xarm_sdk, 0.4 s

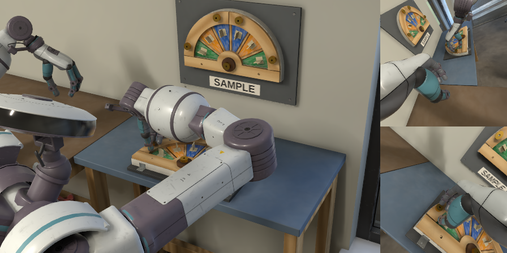R 630 333 911, 3 2 -100, 83 55 3, 29, tips 22 36 153, 36 90 156, 9 80 155. L 470 636 1049, 1 1 -100, -79 61 0, 32, tips 22 -32 154, 34 -84 155, 9 -84 155. Camera -111 -924 1755, 51 72 -48, 80 -60 -5
right.set_servo_cartesian([630.4, 333.3, 911.5, 178.1, -0.1, 123.7])
right.set_gripper_position(205)
right.move_thumb(21.7, 36.1, 153.2)
right.move_index(35.9, 90.4, 156.3)
right.move_middle(9.1, 80.2, 154.5)
left.set_servo_cartesian([470.2, 635.7, 1048.6, -179.8, 0.5, -127.6])
left.set_gripper_position(229)
left.move_thumb(21.7, -32.0, 153.6)
left.move_index(33.6, -84.5, 154.5)
left.move_middle(9.1, -84.5, 154.8)

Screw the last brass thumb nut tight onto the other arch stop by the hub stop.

right.set_servo_cartesian([644.5, 356.4, 909.5, 178.6, 0.0, 123.5])
right.set_gripper_position(171)
right.move_thumb(21.3, 35.6, 153.2)
right.move_index(33.8, 79.8, 154.4)
right.move_middle(8.9, 81.0, 154.7)
left.set_servo_cartesian([470.7, 634.5, 1048.9, -179.8, 0.6, -127.6])
left.set_gripper_position(230)
left.move_thumb(21.8, -31.7, 153.7)
left.move_index(33.6, -83.8, 155.2)
